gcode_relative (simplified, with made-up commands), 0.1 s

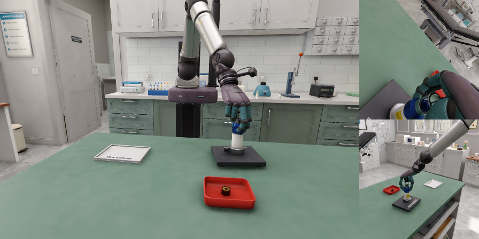R 606 209 955, -1 0 -100, 95 31 -1, 28, tips 13 24 124, 23 68 125, 6 67 125, -10 43 56, -22 42 51. Camera 1222 89 1131, -96 -11 -25, -11 99 1

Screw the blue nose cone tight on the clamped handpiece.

G91 G1 X-0.1 Y-0.5 Z0.0 A-0.2 B-0.2 C-8.9 S13.1
